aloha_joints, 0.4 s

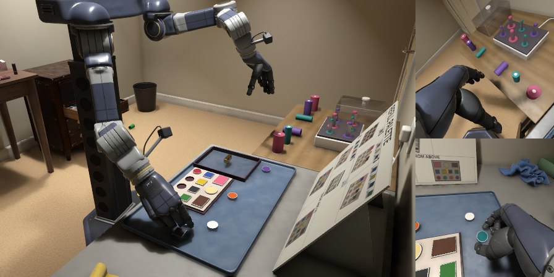R joints 48 35 0 73 29 -71 1, 532 -524 23, 32 35 -88, 76 -65 1, 19, tips 15 23 124, 15 70 125, 7 43 74, -9 40 66, -21 39 59. L joints 0 102 -97 63 75 -98 125, 584 5 182, 7 -22 -97, -47 -87 16, 96, tips 15 12 123, 21 -106 124, 4 -106 125, -13 -107 122, -28 -104 102. Torso joints 526. Base. Camera 795 -1065 529, -32 84 -44, 93 36 1
[0.007, 1.772, -1.687, 1.093, 1.314, -1.707, 2.183, 1.00, 0.015, 0.012, 0.123, 0.021, -0.106, 0.124, 0.004, -0.106, 0.125, -0.013, -0.107, 0.122, -0.028, -0.104, 0.102, 0.845, 0.603, -0.008, 1.276, 0.510, -1.245, 0.025, 0.20, 0.015, 0.023, 0.124, 0.015, 0.070, 0.125, 0.007, 0.043, 0.074, -0.009, 0.040, 0.066, -0.021, 0.039, 0.059, 0.526, 0.000, 0.000, 0.000]

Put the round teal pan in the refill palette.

[0.006, 1.771, -1.687, 1.091, 1.314, -1.707, 2.182, 1.00, 0.015, 0.012, 0.123, 0.021, -0.106, 0.124, 0.004, -0.106, 0.125, -0.013, -0.107, 0.122, -0.028, -0.104, 0.102, 0.844, 0.599, -0.007, 1.266, 0.511, -1.231, 0.018, 0.14, 0.015, 0.029, 0.124, 0.014, 0.066, 0.125, 0.006, 0.043, 0.073, -0.010, 0.040, 0.066, -0.021, 0.039, 0.060, 0.526, 0.000, 0.000, 0.000]
